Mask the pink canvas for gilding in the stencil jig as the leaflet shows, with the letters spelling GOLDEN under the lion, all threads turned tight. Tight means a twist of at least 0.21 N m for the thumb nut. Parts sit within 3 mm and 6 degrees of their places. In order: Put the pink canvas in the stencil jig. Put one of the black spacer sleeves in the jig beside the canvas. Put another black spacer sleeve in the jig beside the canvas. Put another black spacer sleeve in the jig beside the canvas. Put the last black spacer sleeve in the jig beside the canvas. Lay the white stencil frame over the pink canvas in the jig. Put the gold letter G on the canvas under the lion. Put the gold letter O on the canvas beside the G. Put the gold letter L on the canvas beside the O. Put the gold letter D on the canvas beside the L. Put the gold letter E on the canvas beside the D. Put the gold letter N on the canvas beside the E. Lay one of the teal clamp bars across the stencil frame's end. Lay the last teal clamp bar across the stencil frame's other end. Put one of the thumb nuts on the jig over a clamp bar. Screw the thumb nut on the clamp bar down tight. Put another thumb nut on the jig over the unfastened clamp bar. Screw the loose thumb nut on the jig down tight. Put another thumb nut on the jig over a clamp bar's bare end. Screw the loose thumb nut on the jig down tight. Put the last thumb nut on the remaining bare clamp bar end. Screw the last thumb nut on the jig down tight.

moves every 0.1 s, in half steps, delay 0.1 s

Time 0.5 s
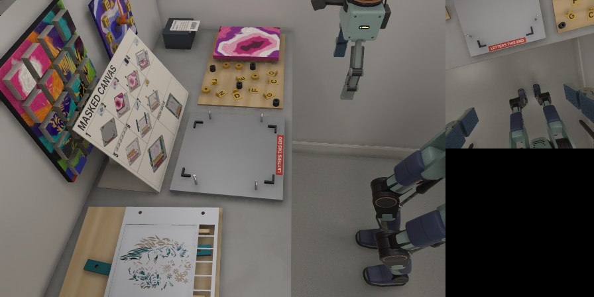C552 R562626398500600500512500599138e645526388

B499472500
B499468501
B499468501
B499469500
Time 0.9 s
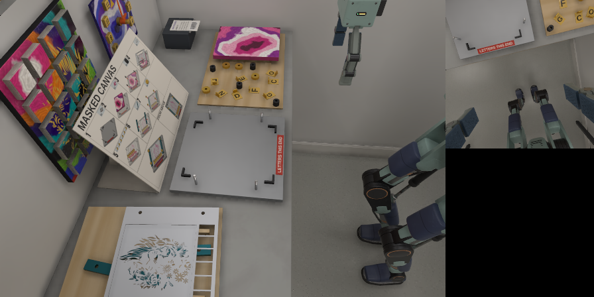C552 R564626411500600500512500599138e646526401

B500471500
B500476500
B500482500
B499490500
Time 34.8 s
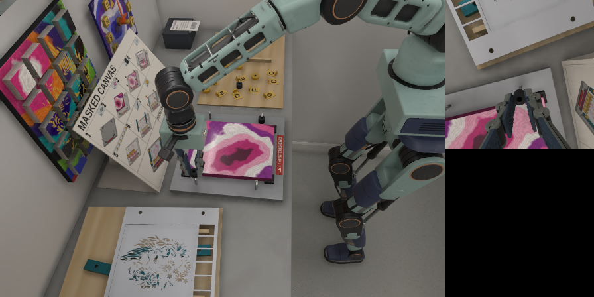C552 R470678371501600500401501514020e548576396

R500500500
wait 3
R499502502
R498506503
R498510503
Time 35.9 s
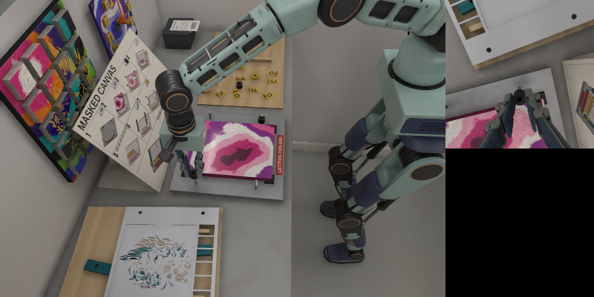C552 R470681372501600500401501514020e547578396

R500510500
R501510498
R501510498
R500512500
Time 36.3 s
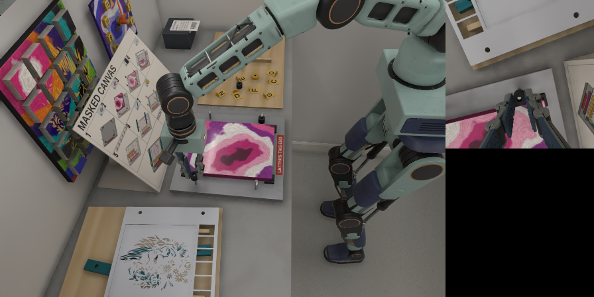C552 R470683372501600500401501514020e547579396

R500512500
R500500500
hold
hold
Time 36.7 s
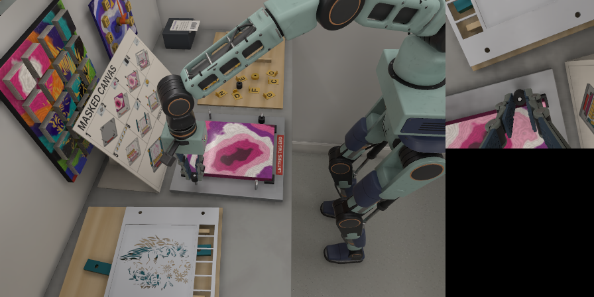C552 R470683372501600500401501514020e547579396

hold
hold
hold
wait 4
R502500501499500502500
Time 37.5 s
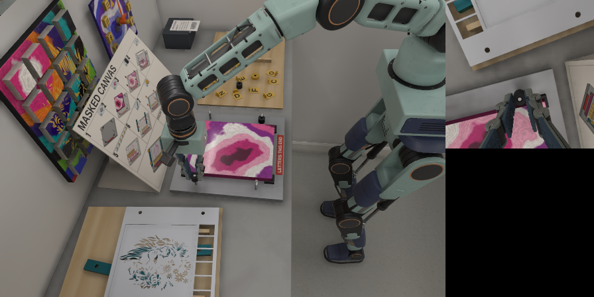C552 R470683372501600500401501514020e547579396

hold
R500502500
R500504500
R500506500
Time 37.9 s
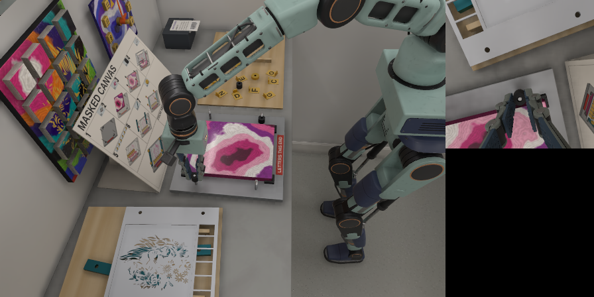C552 R470684372500600500401500514020e547578396

R500508500
R500510500
R500510500
R500510500
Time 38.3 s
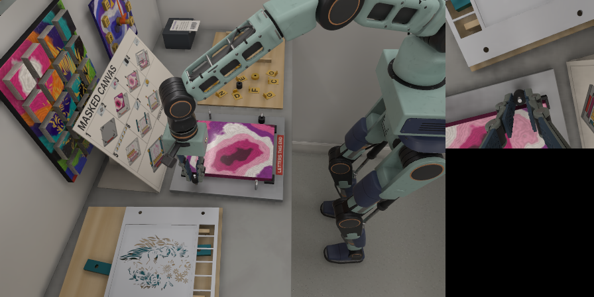C552 R470686372500600500401500514020e547579396

R500512500
R500512500
R500510500
R500510500
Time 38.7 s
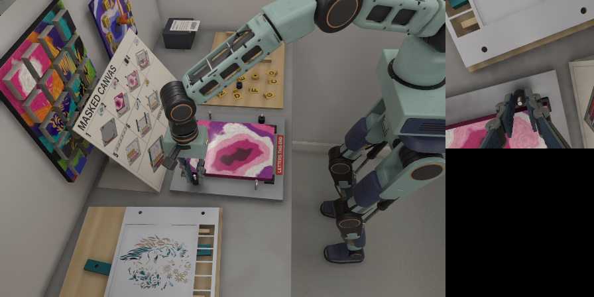C552 R470688372500600500401500514020e546581396

R500510500
R500510500
R500508500
hold
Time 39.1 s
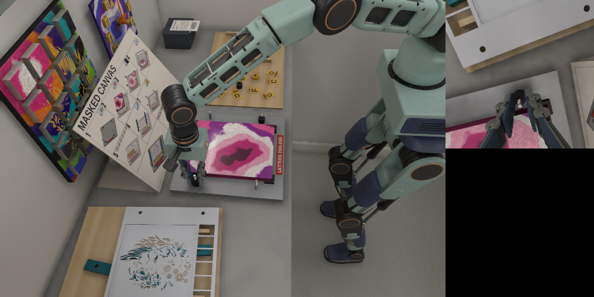C552 R470690372500600500401500514020e546582396

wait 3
R498502499
hold
hold
R500502500500500500512
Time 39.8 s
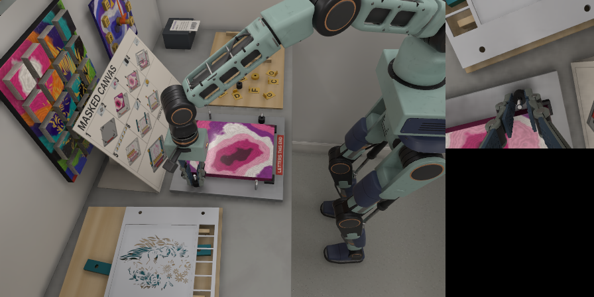C552 R470690372500600500401500514020e546582396

hold
hold
hold
R500496500
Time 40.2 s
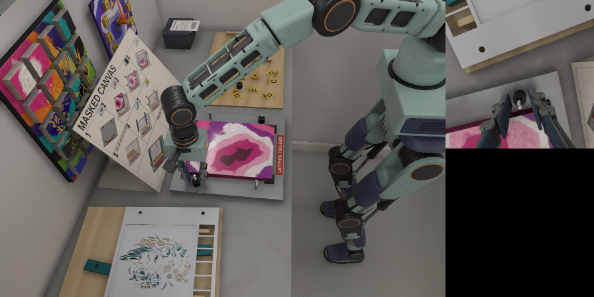C552 R470690372500600500401500514032e546582396

R500474500
R500452504
R502442523
R503450547
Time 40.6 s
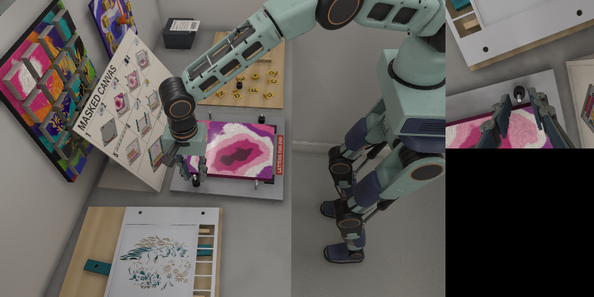C552 R470682374500600500401500514032e547577398

R505470574
R507490597
R506500606
R507500604
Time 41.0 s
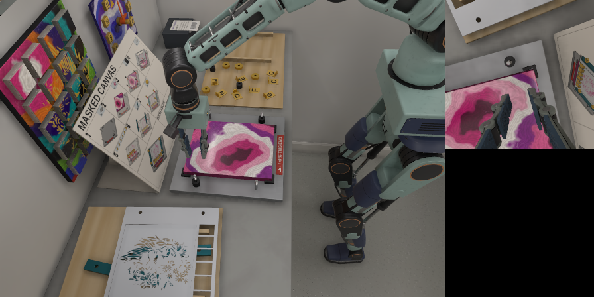C552 R471678393500600500401500514032e549568408

R508502602
R507500604
R508500607
R507500604e503490544
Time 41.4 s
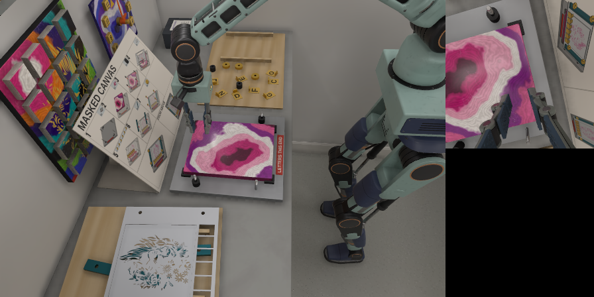C552 R473678416500600500401500514032e550564419

R507500604e501494543
R507500601e500498548
R507500604e501500550
R507500604e501502550
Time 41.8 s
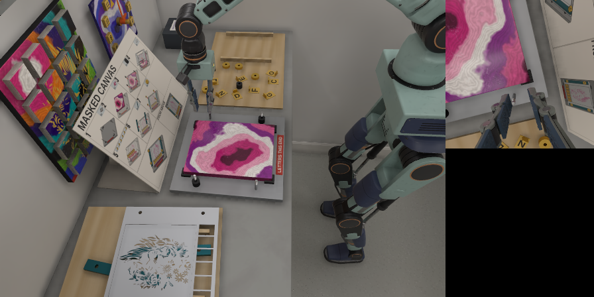C552 R475678438500600499401500514032e550563430

R507500604e501506550
R507500604e501508550
R507500604e501510550
R507500604e500514552
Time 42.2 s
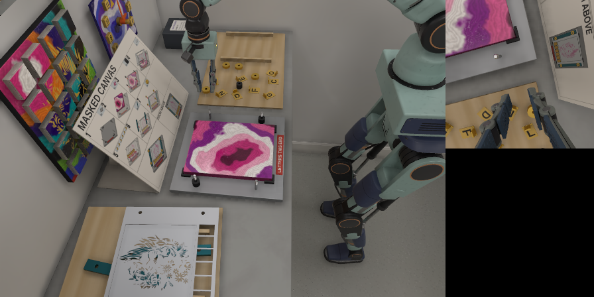C552 R477678461500600500401500514032e551565441

R507502604e500520552
R507500604e501522550
R507500604
R507502601500500500500
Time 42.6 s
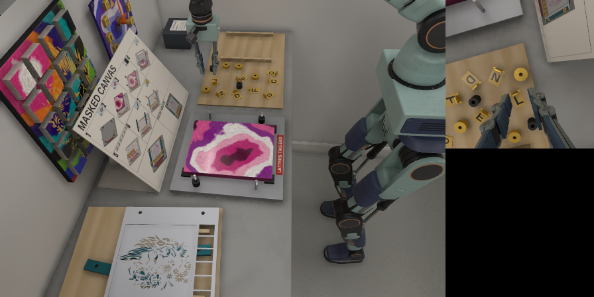C552 R478678484500600499401500514032e551570453

R506510594
R506518580
R504530550
R500538522
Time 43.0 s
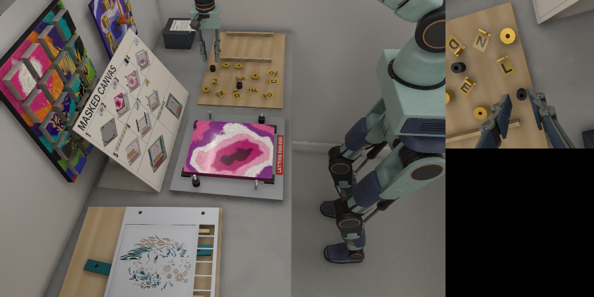C552 R480682501500600499401501514032e551578462

R498528506
hold
hold
hold
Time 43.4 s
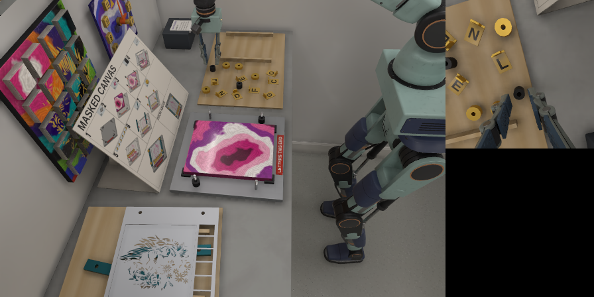C552 R480686502500600499401500514032e550580463

R500500500
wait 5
R502516501
R502530501
R502536501
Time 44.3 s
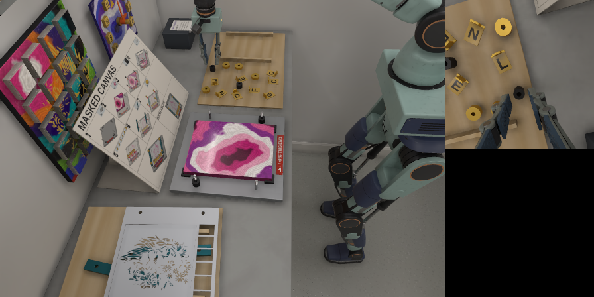C552 R480688502500600499401500514032e550582463

R499530502
R500518500
R500506500
hold
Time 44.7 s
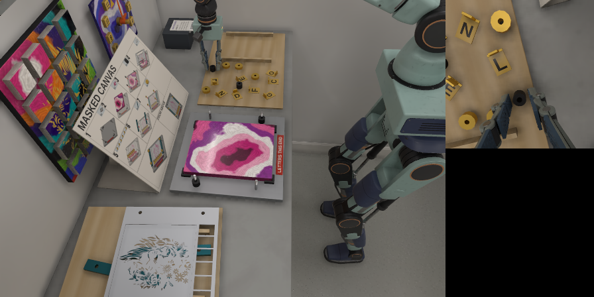C552 R480693502500600499401500514032e549584464

R500500500500498500481
hold
hold
hold
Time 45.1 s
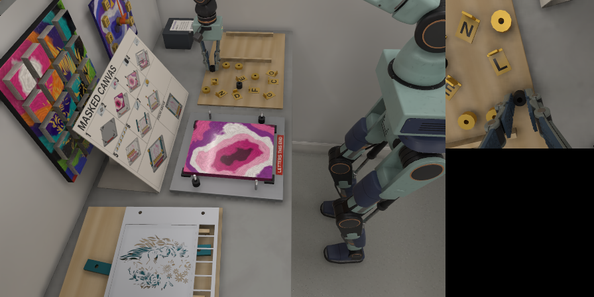C552 R480693502500600499401500513021e549584464

R500496500
R500474500
R500448496
R501430479
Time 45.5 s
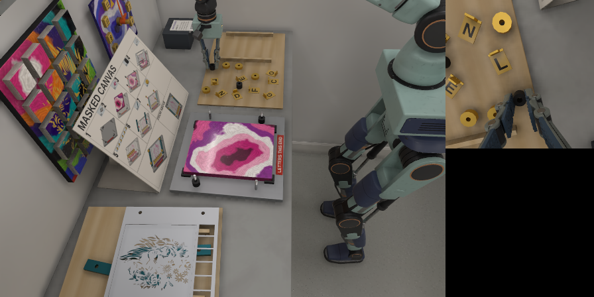C552 R480687502500600500401500513021e550580463

R499430457
R498452428
R500478407
R499494397
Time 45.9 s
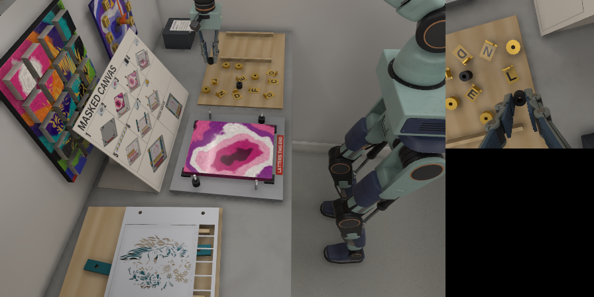C552 R480677487500600500401500513021e552569455

R498498395e498470440
R498500395
R500500396
R498500395
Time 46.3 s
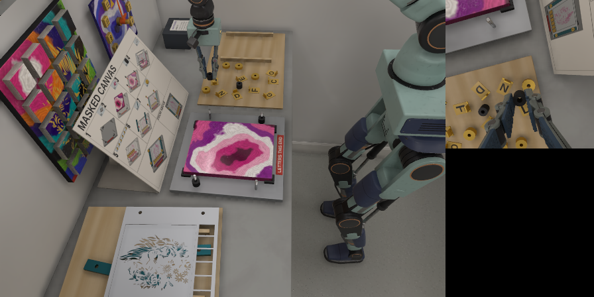C552 R479677465500600500401500513021e553563442

R497500396
R499500397
R500502403
R499504423
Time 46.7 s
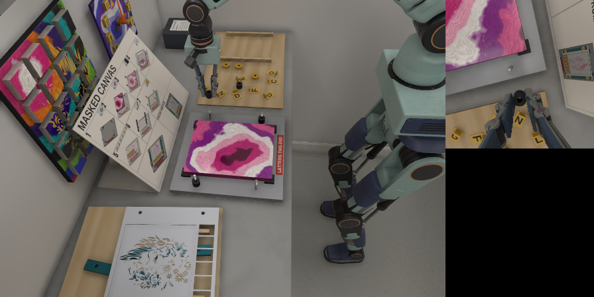C552 R479677442500600500401500513021e553560432

R500508448498502499500
R500508474
hold
hold
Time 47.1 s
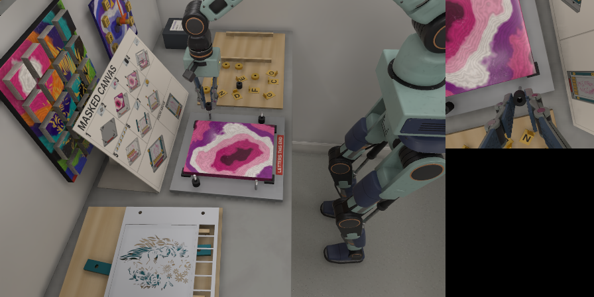C552 R479678435501600499401501514021e552561429

hold
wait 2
R500498500
R500498500502500501500
hold
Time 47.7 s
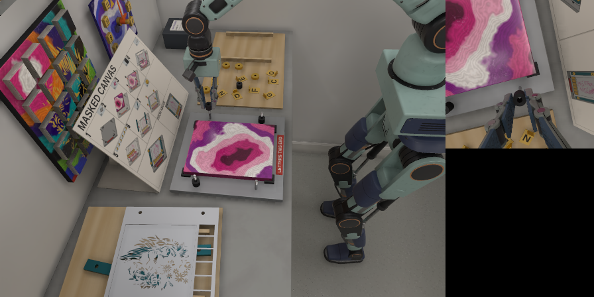C552 R479678435501600499401501514021e553560429

hold
hold
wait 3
R500502500
R499506502
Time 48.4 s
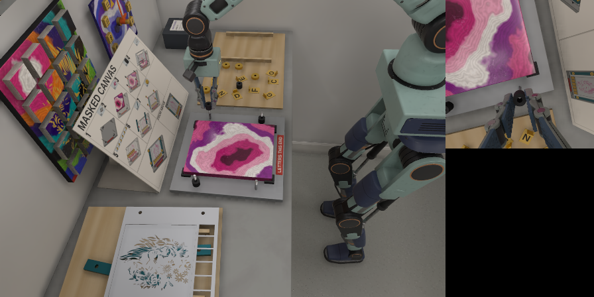C552 R479678435500600500401500514021e553560428

R499510502
R500510500
R500510500
R500510500
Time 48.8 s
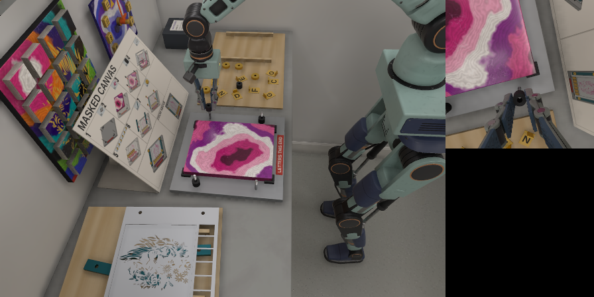C552 R479680435500600500401500514021e552561429

R500512500
R500512500
R500510500
R500510500
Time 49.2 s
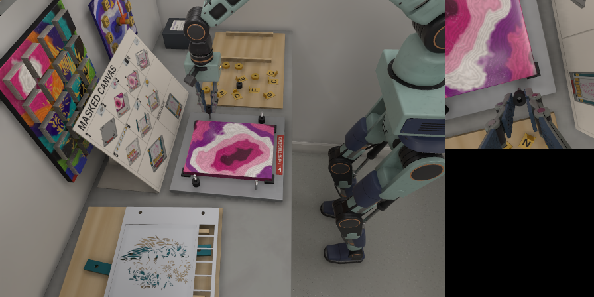C552 R479683435500600500401500514021e551562429

R500510500
R500512500
R500510500
R500510500
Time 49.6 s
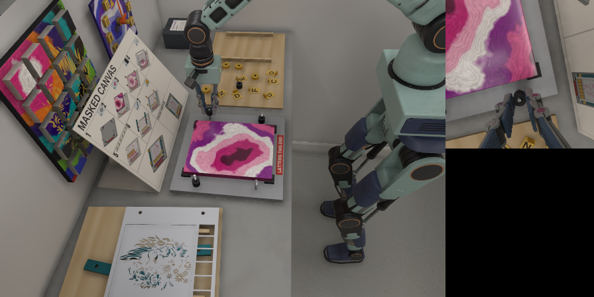C552 R479685435500600500401500514021e550564429

R500510500
R500512500
R500512500
R500510500
